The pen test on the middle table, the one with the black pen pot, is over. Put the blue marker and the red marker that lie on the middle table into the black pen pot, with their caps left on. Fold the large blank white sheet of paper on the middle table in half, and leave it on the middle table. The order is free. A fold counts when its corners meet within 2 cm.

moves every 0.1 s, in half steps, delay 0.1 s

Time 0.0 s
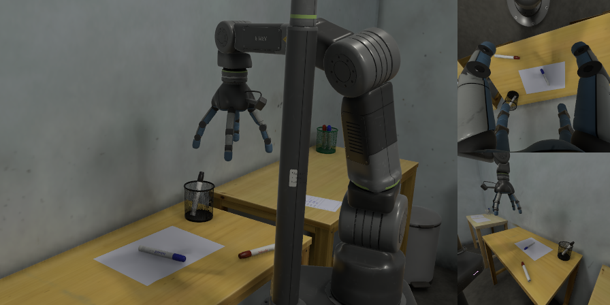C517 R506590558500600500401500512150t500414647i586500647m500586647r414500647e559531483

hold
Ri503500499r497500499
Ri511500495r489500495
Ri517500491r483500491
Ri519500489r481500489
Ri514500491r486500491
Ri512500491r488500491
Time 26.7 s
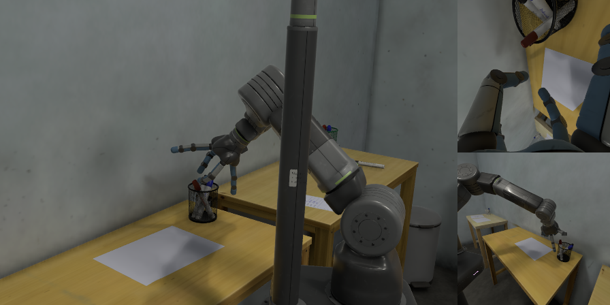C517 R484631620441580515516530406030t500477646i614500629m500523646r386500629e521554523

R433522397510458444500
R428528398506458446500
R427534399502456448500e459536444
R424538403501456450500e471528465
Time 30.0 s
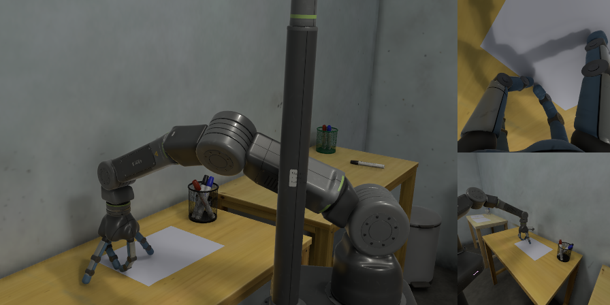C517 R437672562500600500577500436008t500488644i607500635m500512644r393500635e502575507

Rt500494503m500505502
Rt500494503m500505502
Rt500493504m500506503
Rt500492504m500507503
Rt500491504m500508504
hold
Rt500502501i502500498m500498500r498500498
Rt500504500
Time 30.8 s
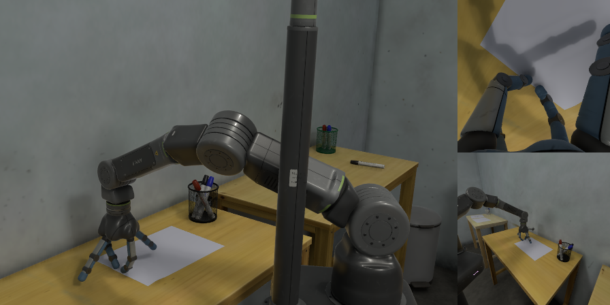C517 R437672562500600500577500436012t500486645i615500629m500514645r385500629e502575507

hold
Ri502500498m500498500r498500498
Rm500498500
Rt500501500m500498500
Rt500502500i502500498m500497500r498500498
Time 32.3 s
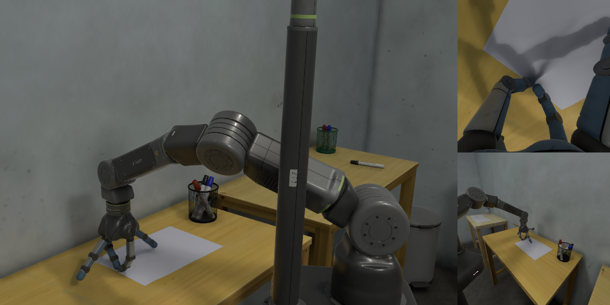C517 R437672562499600499576500435000t500491646i619500625m500507644r381500625e503574508

R507424507481502516500m500496498e519466501
R510406510475506522500m500496498e521462498
R512400514473508525500m500496498e520466499
R515402518472510526500m500496498e518470505
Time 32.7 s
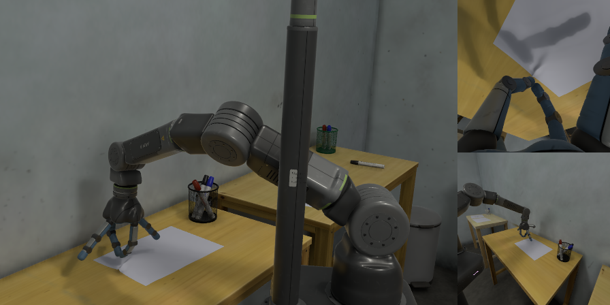C517 R438658563489599487575500433000t500491646i619500625m500505643r381500625e506568508

R515408518470510528500t500501499e518474510
R517414517470512528500e520474517
R518418520470512528500
R519422521472514529500
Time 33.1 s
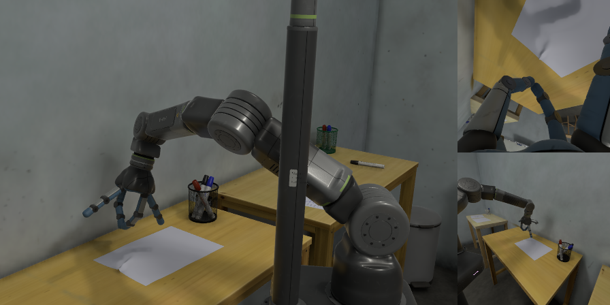C517 R441641565470591471570500428000t500491646i619500625m500504643r381500625e510562510

R519424521472514529500
R521424519474514530500e528470522
R521424522474514530500e526474518
R524426522475516532500
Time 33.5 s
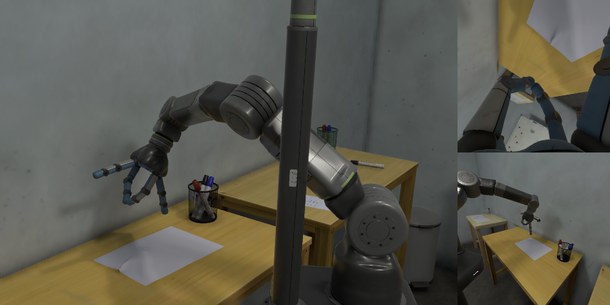C517 R444626569451577460563500422000t500491645i619500625m500504643r381500625e516556515

R524426524477516533500
R524430524477516533500
R525434527477516533500
R528438530479516534500
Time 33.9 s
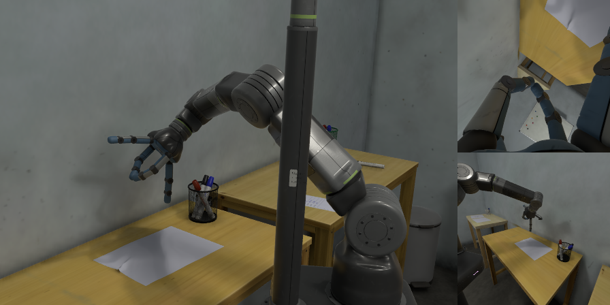C517 R448612573432559456554500416000t500491645i619500625m500504643r381500625e522551518

R530442534481518533500e520488514
R540450540483516532500e516494516
R554462548485514528500
R574486555488510521500
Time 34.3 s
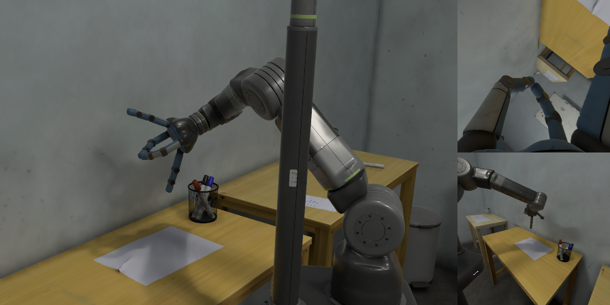C517 R454601580417538458545500411000t500491645i619500625m500504643r381500625e526549522

R589516551494504513500
R592548543498502503500e511514550
R582574536503500495500e505520548
R565588529506500487500e497526539
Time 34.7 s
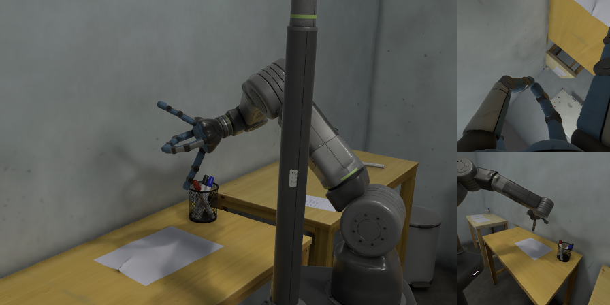C517 R470604589413530460542500409000t500491645i619500625m500504643r381500625e528551530

R548590522508498481500e485530528
R536578515508500479500
R522558511508500481500
R511534505506500487500
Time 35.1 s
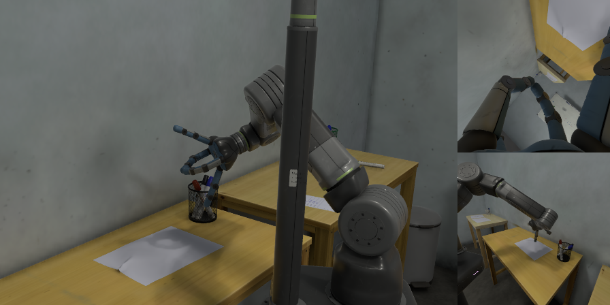C517 R479620593417541462542500409000t500491646i619500625m500504643r381500625e525556534

R503516502
hold
hold
hold
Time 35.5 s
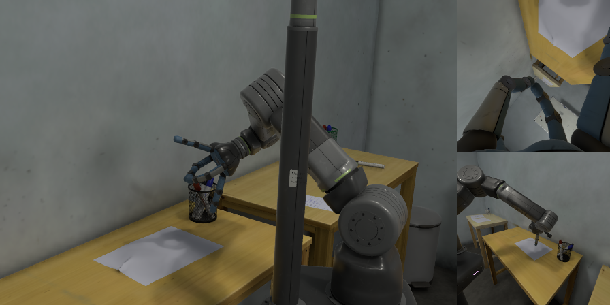C517 R479624593419545463542500409000t500491646i619500625m500504643r381500625e525557534

Re509492501
Re524482507
R500500500e538474512
Re542472513
Re542474513
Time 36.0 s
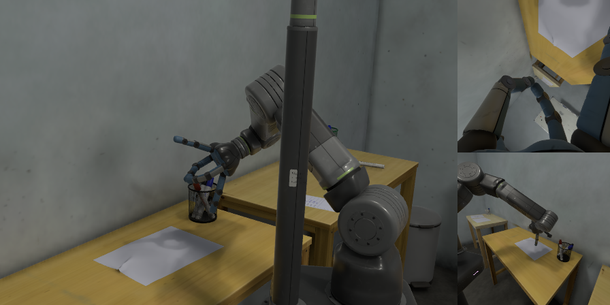C517 R479624593419545463542500409000t500491646i619500625m500504643r381500625e530553536

Re542476513
Re542480513
R496502495501500498500t500493501i496500504m500512503r504500504
R488508482t500491501m500514503
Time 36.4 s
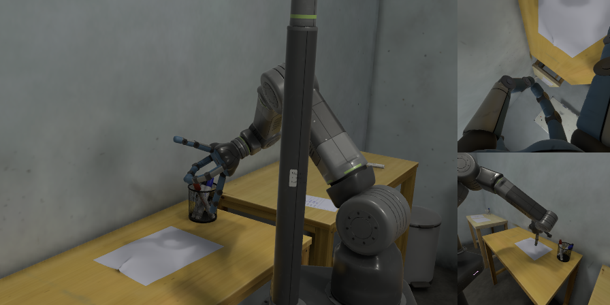C517 R479624593419545463542500409000t500491646i619500625m500504643r381500625e537549538

R474518464503498495500e477496469
R459528447510496490500e459498447
R444536436519494479500e451494427
R434542431529492469500
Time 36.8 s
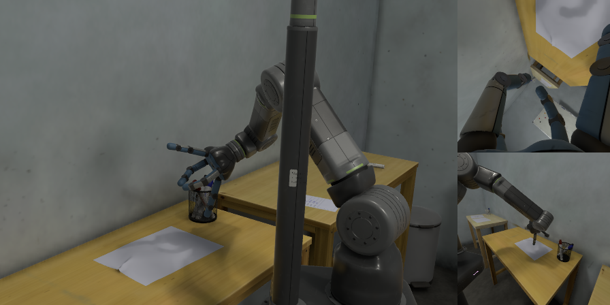C517 R474627586422550463543502410019t500482646i615500629m500517646r385500629e532548530

R427546434536488462500e460492408
R426550438537486458500e451508407
R426552445537484458500
R425552450536482457500
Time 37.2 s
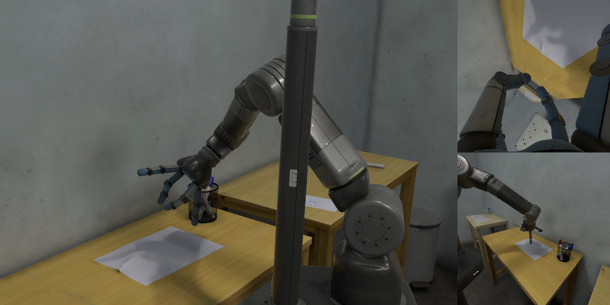C517 R461637575439574471552509415020t500482646i615500629m500518646r385500629e523549513

R428554457536482457500e456532444
R444544468527486465500e467528467
R472524485514492480500
hold
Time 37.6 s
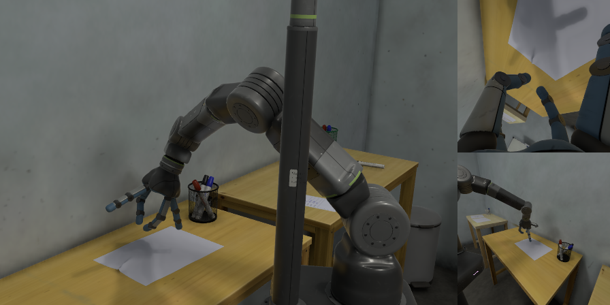C517 R450646568462591483563511423020t500482646i615500629m500518646r385500629e516554506

hold
R500500500
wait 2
R488512496502498497500e498504503
R475524490506496492500e493510507
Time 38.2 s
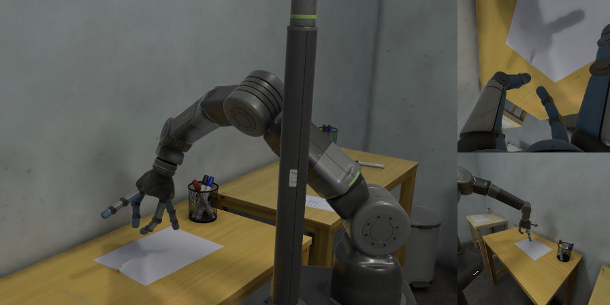C517 R449647567464592483564511424020t500482646i615500629m500518646r385500629e516554506

R464536485512492484500e482522505
R462540485514490476500e473532500
R462544485518486471500e467542501
R466546486520484468500e465548505
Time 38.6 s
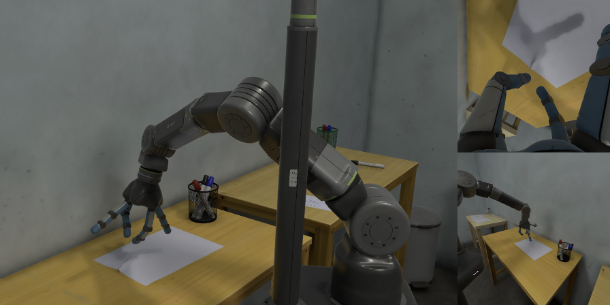C517 R443655565478597489570508429020t500482646i615500629m500518646r385500629e511560507

R472546488520484468500e468548504
R478542489518486471500e469548505
R486540495512490479500e474542502
R492534497506494487500e480534501
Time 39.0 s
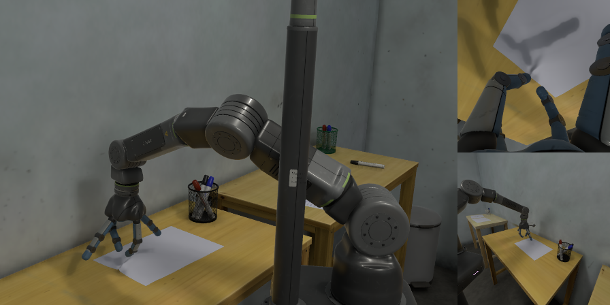C517 R439663563497600499577502436020t500482646i615500629m500518646r385500629e506568507

R498524499e488520499
R498510499501500498500e496508499
hold
hold
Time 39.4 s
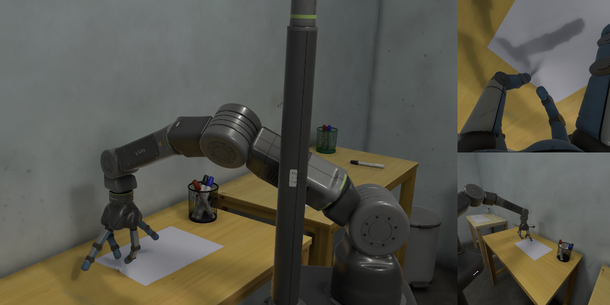C517 R439666563500600500577500437020t500482646i615500629m500518646r385500629e504571507

hold
R496508495
R494516491e499504504
R492524490e497508505
R493526493e495510504
